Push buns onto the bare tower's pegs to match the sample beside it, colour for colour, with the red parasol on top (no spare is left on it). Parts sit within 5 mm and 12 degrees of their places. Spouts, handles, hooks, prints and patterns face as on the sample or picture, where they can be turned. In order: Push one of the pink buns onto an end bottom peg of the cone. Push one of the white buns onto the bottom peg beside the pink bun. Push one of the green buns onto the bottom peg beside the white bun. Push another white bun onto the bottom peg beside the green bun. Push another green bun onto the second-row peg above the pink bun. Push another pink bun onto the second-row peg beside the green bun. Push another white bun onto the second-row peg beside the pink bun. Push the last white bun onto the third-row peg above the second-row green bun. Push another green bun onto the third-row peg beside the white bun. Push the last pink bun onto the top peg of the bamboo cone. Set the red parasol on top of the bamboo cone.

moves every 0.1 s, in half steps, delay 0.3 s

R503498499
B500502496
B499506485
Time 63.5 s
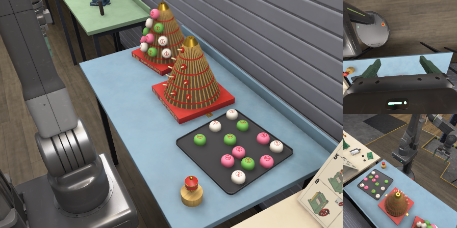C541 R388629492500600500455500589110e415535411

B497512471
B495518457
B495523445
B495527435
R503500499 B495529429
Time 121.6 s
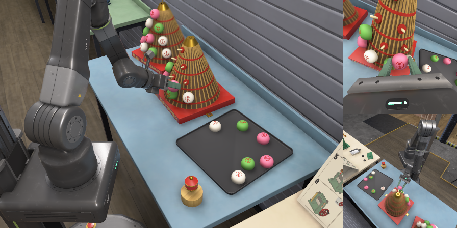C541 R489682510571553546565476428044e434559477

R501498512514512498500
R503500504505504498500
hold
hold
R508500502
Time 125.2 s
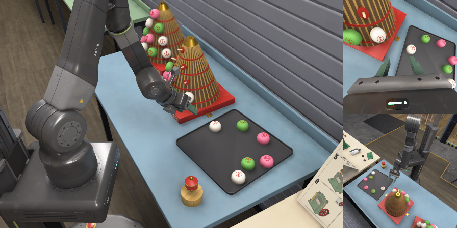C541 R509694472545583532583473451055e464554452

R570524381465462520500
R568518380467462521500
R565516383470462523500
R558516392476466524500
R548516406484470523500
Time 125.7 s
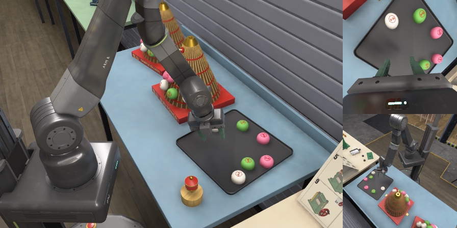C541 R529700442521597513597480490055e482558435

R532516433490480515500
R517514462495488509500
R506508485
hold
hold
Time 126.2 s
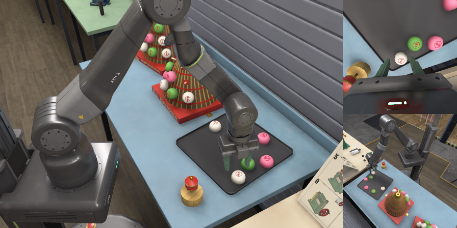C541 R541705418501600501598499518055e494567424

hold
hold
hold
R496498503
hold
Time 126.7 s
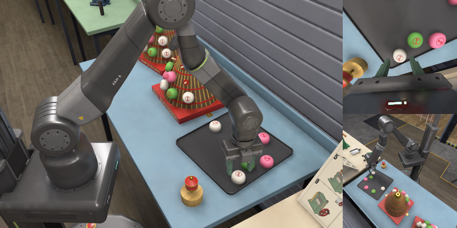C541 R542705417500600500598500519055e494567424

hold
hold
R496516498
R496532498500498500500
R498538499
R500532500
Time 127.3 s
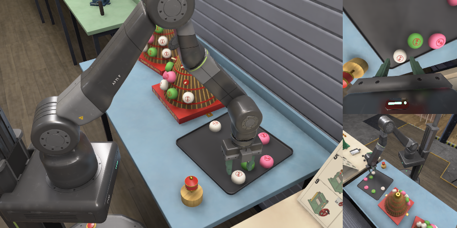C541 R542706417500600500598500519055e495568424

R498524499
R498516499
hold
hold
R498500499500500500485
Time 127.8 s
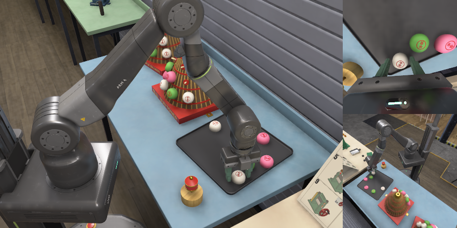C541 R542714417500600500598500520055e499573425

hold
hold
hold
hold
hold
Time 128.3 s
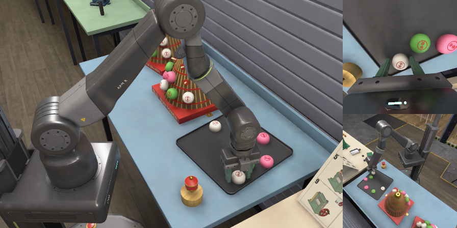C541 R542715417500600500598500520044e500574425

R497482501500500500490
R495464504501500498490
R485446524511500497490
R474438547523500494500
R461440581535498489500
R450448607545496487500
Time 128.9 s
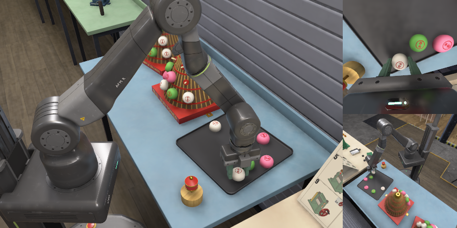C541 R540708420501600503598498520044e495569425

R445456625549496487500
R447462630551496488500
R446468632551494488500
R444470631552494491500
R442468630552496491500
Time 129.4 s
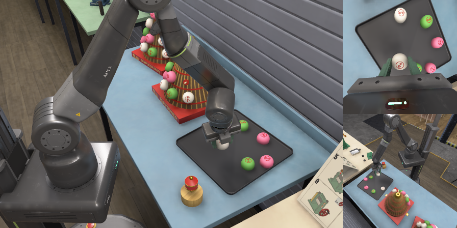C541 R528696447512591540596480518044e482557426

R439466628552498491500
R436464624551500488500
R434462619549502487500
R437462609543504486500
R444466595536506487500
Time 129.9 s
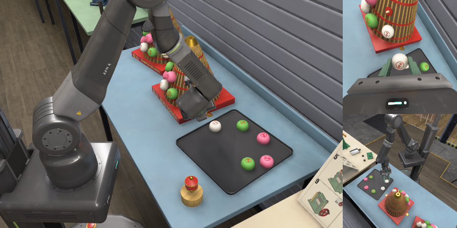C541 R513687482518563575593464508044e483558430

R463478568524504488500
R480490544514502491500
R490496520
R495498506
hold
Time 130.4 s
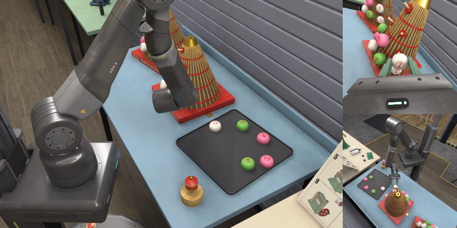C541 R502681504527539588588454493044e485564441

hold
hold
hold
R497498496
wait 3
R502502505502502501500
R503504515
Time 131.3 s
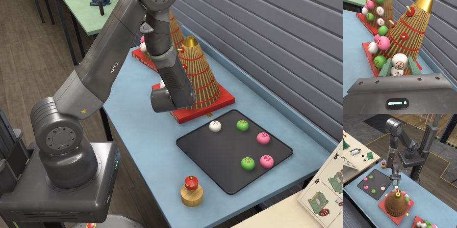C541 R501681505527538588588454493044e485564442

R505506521
R505506521
R505508521
R505508521
R507510522
R507510522
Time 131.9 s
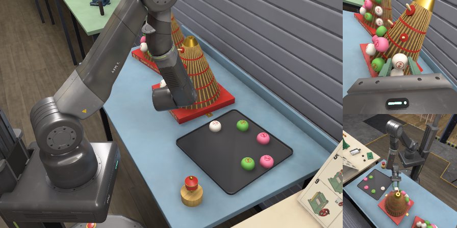C541 R503682509527538588588454492044e486567446

hold
hold
R502502505
hold
hold
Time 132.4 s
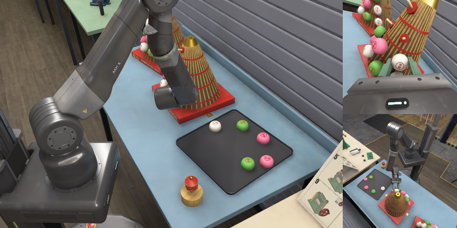C541 R504684512528538588589454492044e486568448

R501500503
R499500497500500500511
hold
hold
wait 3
R497496496
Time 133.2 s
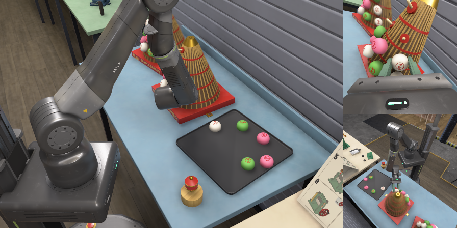C541 R504684512527538588589454492054e486568448

R494492486
R491488473498498499500
R492496467483486498500
R498508465464472495500
R514522460451466490500
R529536457446464486500
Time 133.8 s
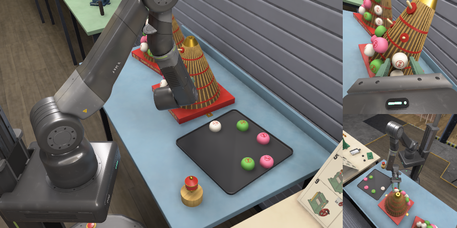C541 R503683509526539588589454494054e484565444

R545544451446466483500
R556550448447466482500
R561550446447466484500
R562550444448466487500
R561544446446466490500
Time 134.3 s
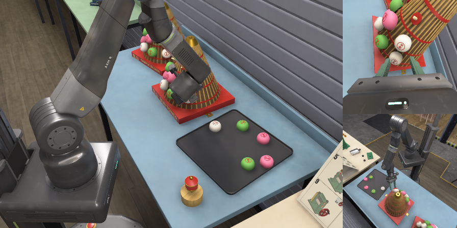C541 R510691497507573568578453542054e477559445

R554538447446466492500
R544526453445466494500
R533518463447470493500
R520512474458478494500
R507508486471486494500
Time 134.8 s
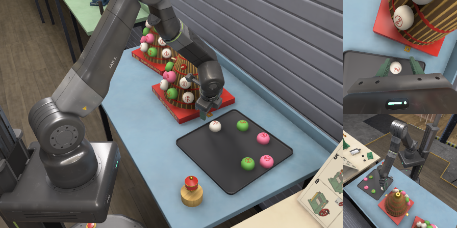C541 R525703483499596528554477581054e481567454

R501504494484492496500
hold
hold
hold
R497514496
